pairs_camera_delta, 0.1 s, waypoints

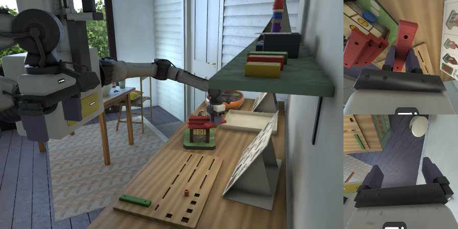R -225 18 524, 2 94 34, -27 33 -90, 94. L 234 38 1437, 2 94 34, 48 28 -83, 27. Base. Camera 690, -2 -94 -34

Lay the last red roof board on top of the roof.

R: position x=+0 y=+1 z=+0 rotation rx=-0.1 ry=+0.0 rz=+0.0 | L: position x=-41 y=-51 z=+56 rotation rx=+0.3 ry=+16.4 rz=+6.4 grip=-27 | base forward=+0 left=+0 turn_left=+0.0
